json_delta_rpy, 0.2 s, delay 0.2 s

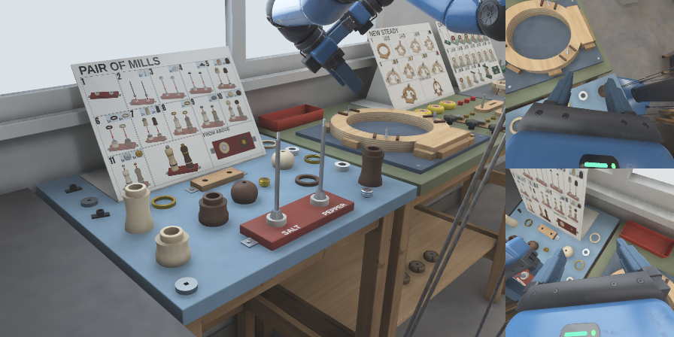R 629 -262 266, 55 45 -70, 64 -77 0, 94. L 497 -192 202, -35 -61 -71, -86 50 0, 59. Base. Camera -141 687 422, 68 -63 -38, -67 -74 0

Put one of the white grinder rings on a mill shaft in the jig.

{"right": {"position": {"x": 0.2, "y": 0.1, "z": -9.2}}, "left": {"position": {"x": 0.1, "y": 0.1, "z": -9.2}}}
